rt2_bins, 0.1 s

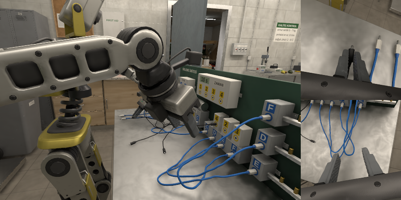R 341 -395 285, 54 25 -81, 42 -91 0, 45. L 294 256 50, -65 -12 -75, -18 98 0, 11. Base. Camera 197 -696 445, 20 94 -29, 98 -21 1

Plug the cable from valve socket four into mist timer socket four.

0 128 128 128 128 128 128 150 120 113 129 128 128 143 255 128 128 128
